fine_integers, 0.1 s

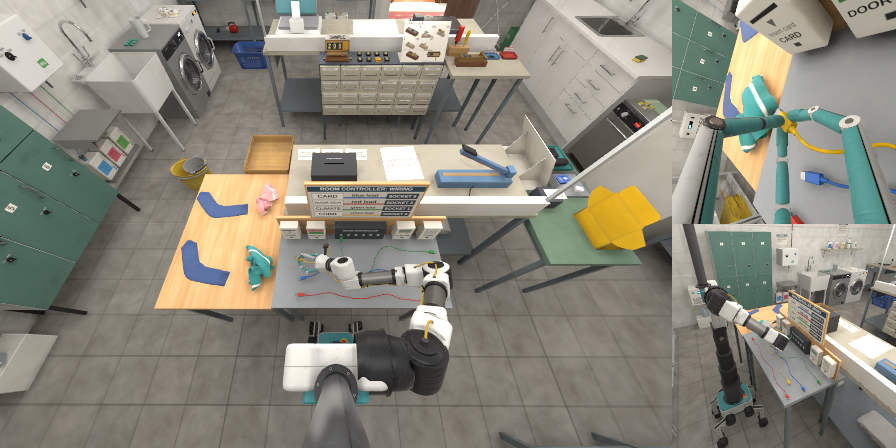R 452 181 941, 35 76 -55, -23 -50 -84, 7, tips 0 -6 196, 12 4 198, -11 3 198. Base. Head 0 60. Camera 42 -6 2019, 49 0 -87, 0 -100 0
45169,18082,94105,-21112,4612,-2437,679,0,-565,19576,1203,380,19843,-1062,328,19832,0,0,0,-17,10514

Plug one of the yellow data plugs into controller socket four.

46184,12421,94654,-20618,6737,-3703,2231,0,737,19069,-2040,-788,18292,2137,-874,18332,-11,6,0,-15,10516
